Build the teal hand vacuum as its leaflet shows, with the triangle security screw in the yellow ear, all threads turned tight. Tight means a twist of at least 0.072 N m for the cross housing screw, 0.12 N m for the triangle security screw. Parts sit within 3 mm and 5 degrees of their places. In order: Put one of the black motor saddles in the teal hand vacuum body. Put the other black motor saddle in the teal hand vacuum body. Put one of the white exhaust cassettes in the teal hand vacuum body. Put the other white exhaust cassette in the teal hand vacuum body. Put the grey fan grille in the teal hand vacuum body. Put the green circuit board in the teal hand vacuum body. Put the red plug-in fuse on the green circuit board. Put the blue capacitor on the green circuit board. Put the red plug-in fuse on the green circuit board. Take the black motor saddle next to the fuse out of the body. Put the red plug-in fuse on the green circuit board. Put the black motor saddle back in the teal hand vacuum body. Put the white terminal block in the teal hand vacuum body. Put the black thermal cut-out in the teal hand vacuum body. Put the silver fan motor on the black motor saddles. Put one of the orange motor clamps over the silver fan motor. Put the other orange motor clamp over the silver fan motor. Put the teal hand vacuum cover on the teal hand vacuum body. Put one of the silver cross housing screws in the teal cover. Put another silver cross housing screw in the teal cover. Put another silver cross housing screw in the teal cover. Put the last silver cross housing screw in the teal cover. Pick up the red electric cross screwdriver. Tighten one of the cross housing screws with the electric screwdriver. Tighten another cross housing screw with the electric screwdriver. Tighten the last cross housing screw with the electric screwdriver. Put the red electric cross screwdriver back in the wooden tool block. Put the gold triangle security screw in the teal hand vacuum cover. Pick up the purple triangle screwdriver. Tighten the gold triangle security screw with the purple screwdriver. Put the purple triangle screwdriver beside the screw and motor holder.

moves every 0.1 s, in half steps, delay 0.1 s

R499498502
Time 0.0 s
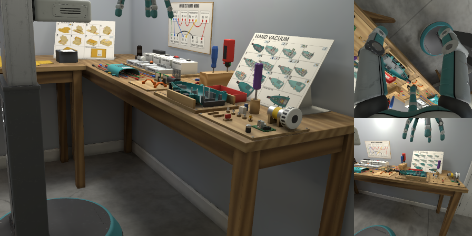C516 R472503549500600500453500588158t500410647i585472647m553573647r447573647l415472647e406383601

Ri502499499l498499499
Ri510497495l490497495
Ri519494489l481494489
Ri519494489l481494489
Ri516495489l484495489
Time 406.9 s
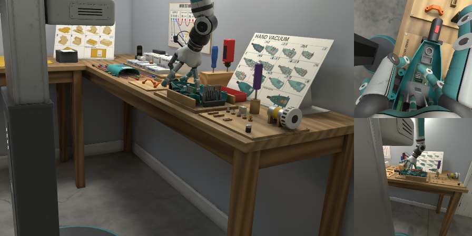C516 R503564616463585538590542492087t500482647i612463629m511515646r431595629l390464630e486418579

R505500508
R506500509
R507498507r501500500
R506498506
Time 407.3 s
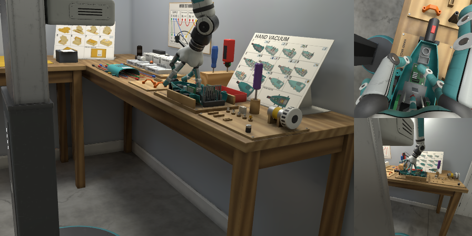C516 R505564618464585538590542492087t500482647i612463629m511515646r431595629l390464630e486418580

R506498506r501500500
R503496502r500501499
R500492500r498502498
R499490502r498502498
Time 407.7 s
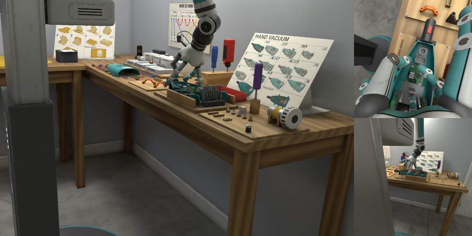C516 R506563619463585538590543492085t500482647i612463629m511515646r433594631l390464630e486418580

R497490505
R496490507
R496490507
R497490505
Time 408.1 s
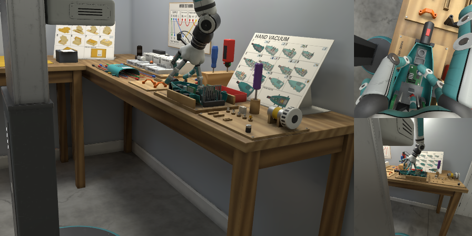C516 R506561621463585538590543492087t500482647i612463629m511515646r431595629l390464630e485417581

R497492505
R498494503
hold
hold
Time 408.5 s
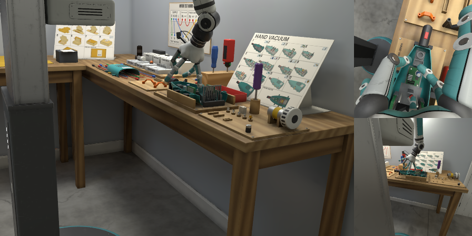C516 R505560622463585538590543492087t500482647i612463629m511515646r431595629l390464630e485416581

hold
R494500494
R490500489
R488500488
R488500488
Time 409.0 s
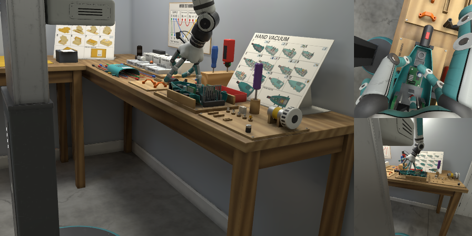C516 R504560621463585538590543492087t500482647i612463629m511515646r431595629l390464630e484416581

R490500489
R490502489
R492504490
R491506492
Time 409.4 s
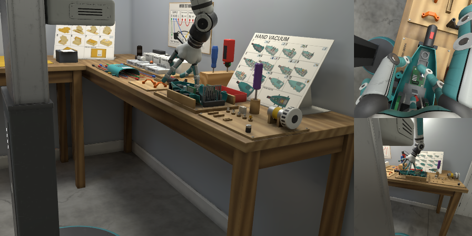C516 R502561619463585538590543492087t500482647i612463629m511515646r431595629l390464630e484416580

R490508494
R491508495
R496510495
R498512496
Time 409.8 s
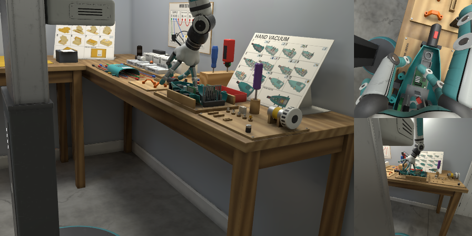C516 R501563618463585538590543492087t500482647i612463629m511515646r431595629l390464630e485417580

R502508497
R505502496
R504498493
R502498492
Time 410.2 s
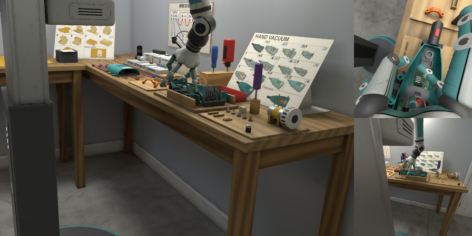C516 R501565618463585538590543492087t500482647i612463629m511515646r431595629l390464630e486418580

R505498491
R505498491
R504498493
R504498493
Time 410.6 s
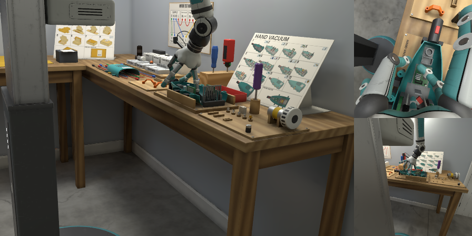C516 R503565616463585538590543492087t500482647i612463629m511515646r431595629l390464630e487418579

R506498494
R506498494
R500496496
R496494500
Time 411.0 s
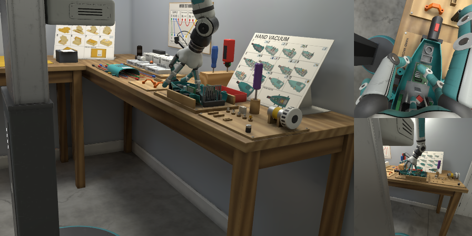C516 R504565615463585538590543492087t500482647i612463629m511515646r431595629l390464630e487418578

R493492503
R492490505
R494488506
R494488506
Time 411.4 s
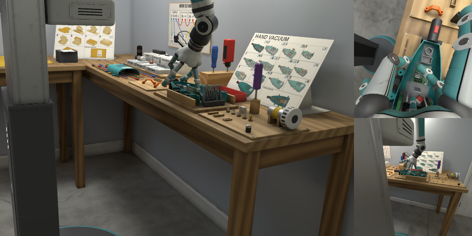C516 R503563616463585538590543492087t500482647i612463629m511515646r431595629l390464630e486417579

R492488505
R494488506
R496490507
R498490508
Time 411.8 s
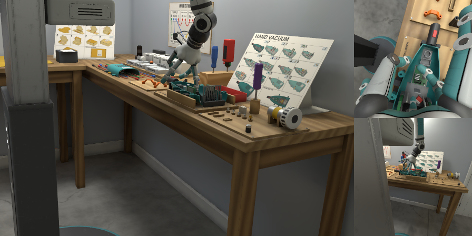C516 R502561618463585538590543492087t500482647i612463629m511515646r431595629l390464630e484415579

hold
hold
hold
R507500497
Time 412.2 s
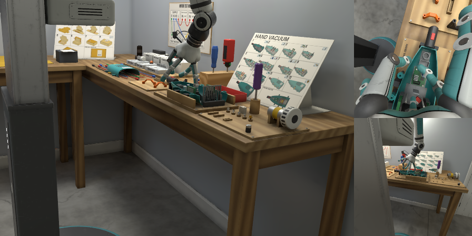C516 R502560619463585538590543492087t500482647i612463629m511515646r431595629l390464630e484415580

R512502496
R514502497
R514502497
R515502498498500499500
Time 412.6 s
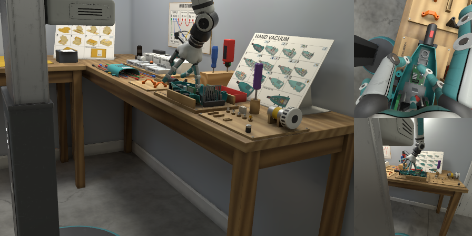C516 R504561619463585538590543492087t500482647i612463629m511515646r431595629l390464630e485416579

R513504498
R507508500
R501512498
R499510497
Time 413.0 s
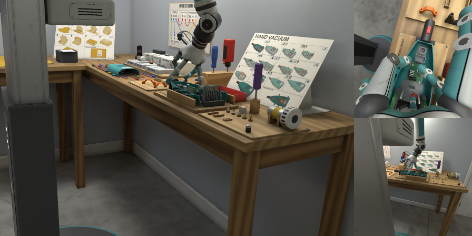C516 R507562619463585537590543492087t500482647i612463629m511515646r431595629l390464630e486418580

R498506496
R495502492
R492500486
R491500485r500499500
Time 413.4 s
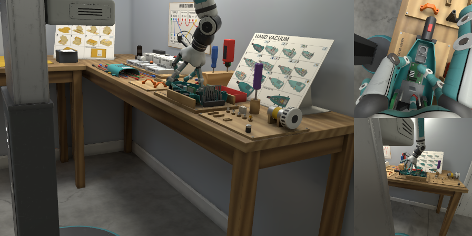C516 R506564618463585537590543491087t500482647i612463629m511515646r431595629l390464630e487419579

R492498486r500499501
R496494491
R498492496
R494490501
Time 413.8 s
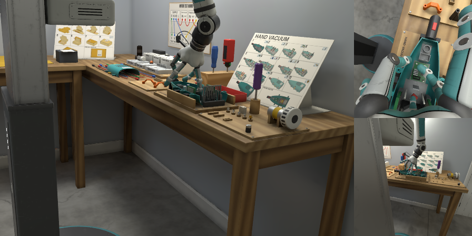C516 R505563616463585537590542491087t500482647i612463629m511515646r431595630l390464630e486417578

R492492505r500500499
R493492507
R492492509
R492492509
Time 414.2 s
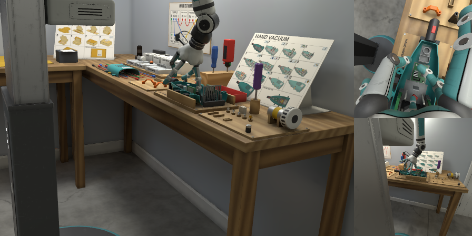C516 R504562617463585537590543491085t500482647i612463629m511515646r432593631l390464630e485416579

R492492509r499502498
R492494509
R493496507
R495496504
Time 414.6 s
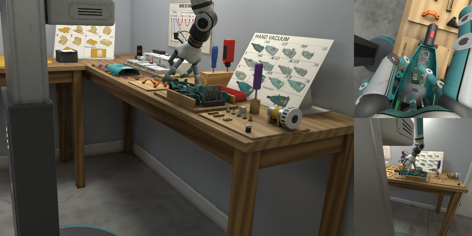C516 R503561620463585537590543491085t500482647i612463629m511515646r433593631l390464630e484415581

hold
hold
hold
R503504499
R507508500
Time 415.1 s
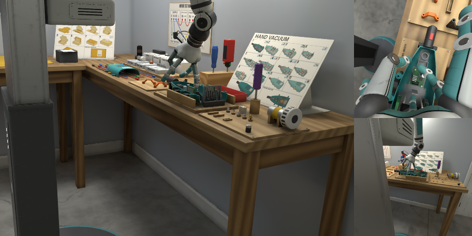C516 R502560620463585538590543491085t500482647i612463629m511515646r433593631l390464630e484416581

R509508501
R509506501
R506508499
R501508498502500501500
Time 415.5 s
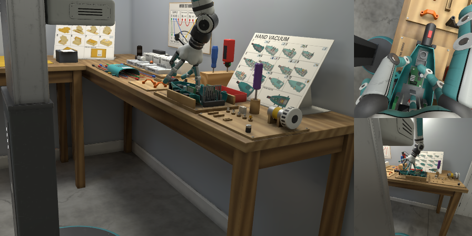C516 R504563621463585537590543492085t500482647i612463629m511515646r433593631l390464630e486418581

R499508497
R499508497
R500504496
R500500493
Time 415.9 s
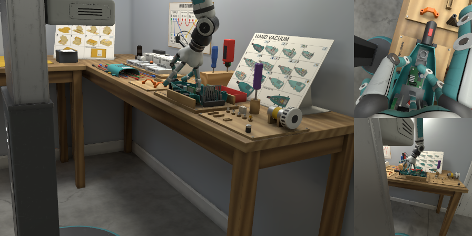C516 R504565621463585538590543492085t500482647i612463629m511515646r433593631l390464630e487419581

R499498490
R499498490
R496498491
R494500491
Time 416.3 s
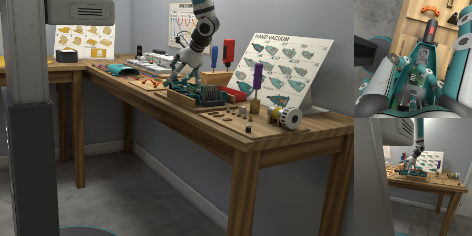C516 R505565619463585538590543492085t500482647i612463629m511515646r433593631l390464630e487419580

R492500490
R493498489r498502498
hold
R497498493r498502498
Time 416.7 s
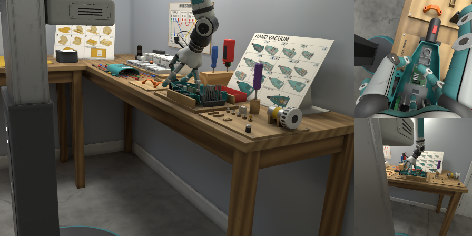C516 R503565617463585538590543492085t500482647i612463629m511515646r432593630l390464630e487419579

hold
hold
Rr499502498
Rr498502498
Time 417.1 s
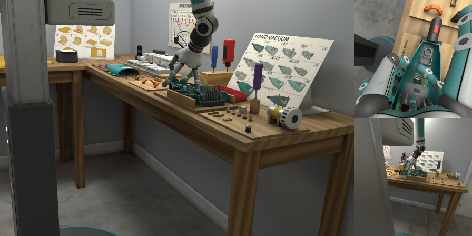C516 R503565617463585538590543492086t500482647i612463629m511515646r431594630l390464630e487419579

R498498499
R495498504r498502498
R491498506
R489496507
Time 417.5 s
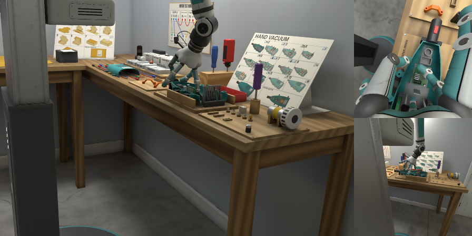C516 R503565618463585538590543492088t500482647i612463629m511515646r430596628l390464630e486418580

R488494504r501499501
hold
hold
hold
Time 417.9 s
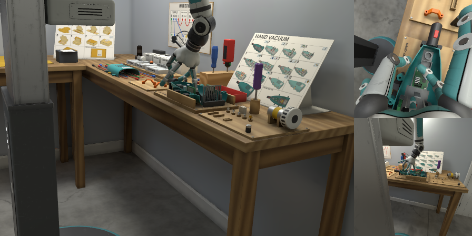C516 R501564619463585538590543492087t500482647i612463629m511515646r431595629l390464630e486418580

R504500498
R508502498
R510502499
R510500499
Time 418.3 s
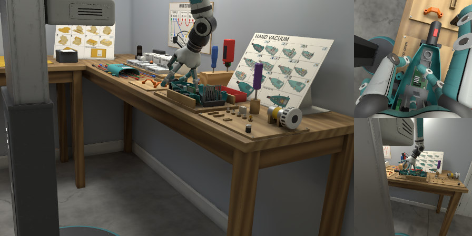C516 R503565619463585538590543492087t500482647i612463629m511515646r431595629l390464630e486419580

R508498495
R504498493
R502500492
R502500492
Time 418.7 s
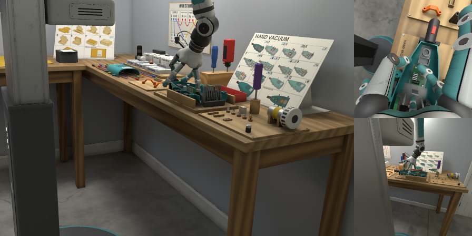C516 R504565618463585538590543492087t500482647i612463629m511515646r431595629l390464630e487419580

R501498494
R500498496
Rr500500499
hold
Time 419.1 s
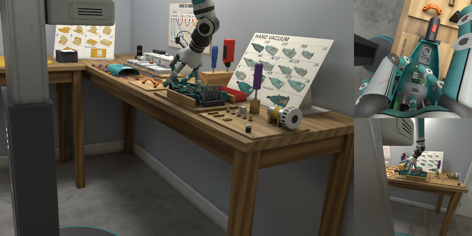C516 R504565617463585538590543492086t500482647i612463629m511515646r432594630l390464630e487419579

Rr499501499
Rr498502498
R498496499
R499494497r498502497
R499492497
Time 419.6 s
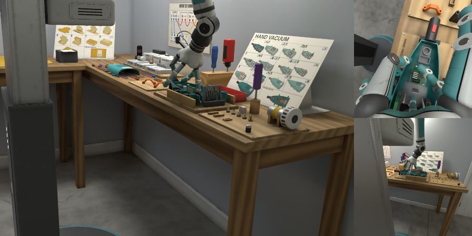C516 R504564617463585538590543492086t500482647i612463629m511515646r432594630l390464630e487419579

R499492497r498502498
R499494497r498502498
R500494496r499502498
R500494496
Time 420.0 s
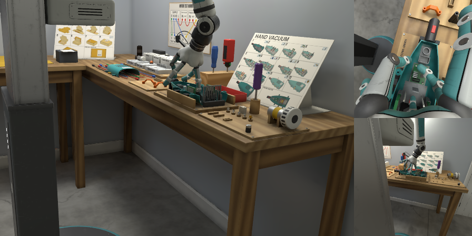C516 R505563617463585538590543492086t500482647i612463629m511515646r432594630l390464630e486418579

R500494496r499503498
R500494496r499503498
R500494496r499502499
R500494496r500499500
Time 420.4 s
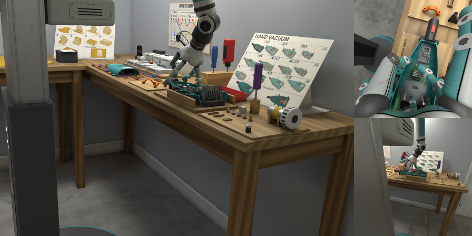C516 R505562617463585538590543492088t500482647i612463629m511515646r431596628l390464630e486417578

Rr500499501
hold
hold
R496500502
R494500506
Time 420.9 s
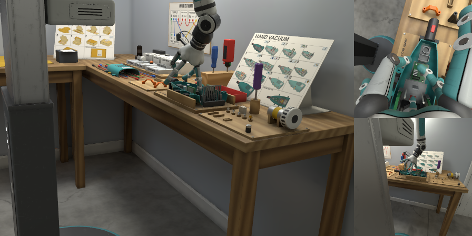C516 R505562617463585538590543492087t500482647i612463629m511515646r431596629l390464630e486417578

R492500509
R492502509
R495504504
R497508501
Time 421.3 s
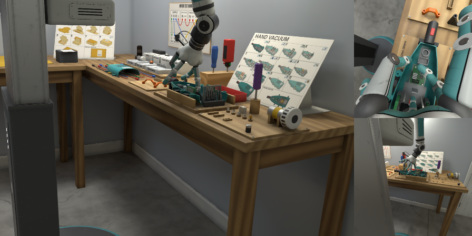C516 R504563619463585538590543492087t500482647i612463629m511515646r431596629l390464630e486418580

R498508499
R499508497
R501504494
R504500490
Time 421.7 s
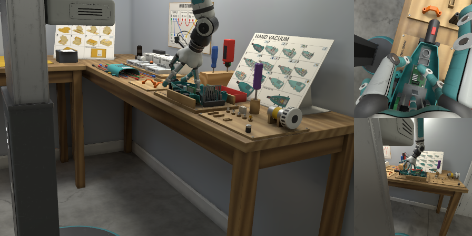C516 R504565618463585538590543492087t500482647i612463629m511515646r431595629l390464630e487419580

R505498489
R505500489
R502500492r499500498
Rr497501498
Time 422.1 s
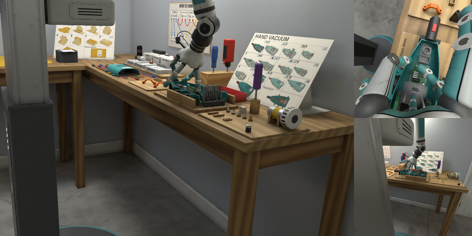C516 R505565617463585538590543492085t500482647i612463629m511515646r433593632l390464630e487419579

R499500497500500500500r497500498
Rr497500498
Rr497500498
R498498496
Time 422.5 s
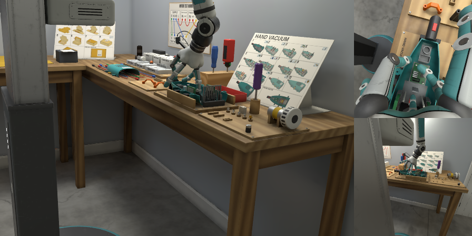C516 R505565617463585538590543492084t500482647i612463629m511515646r433591632l390464630e487419579

R498496496r496503497
R500494496
R500494496r497504496
R500494496r497506495
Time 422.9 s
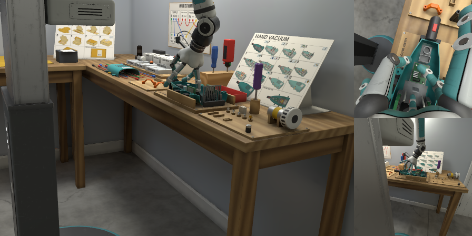C516 R505564617463585538590543492084t500482647i612463629m511515646r433591633l390464630e487419579

R500494496r498505495
Rr499505496
Rr499503497
Rr500501498
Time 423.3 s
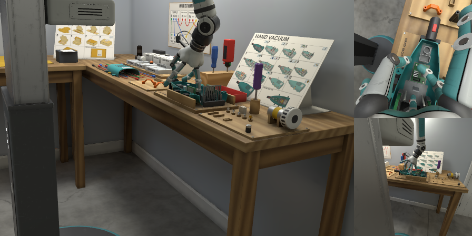C516 R505564616463585538590543492084t500482647i612463629m511515646r434593632l390464630e487418579

Rr498500498
Rr497500498
R498498503r495501497
R494498506r495500498
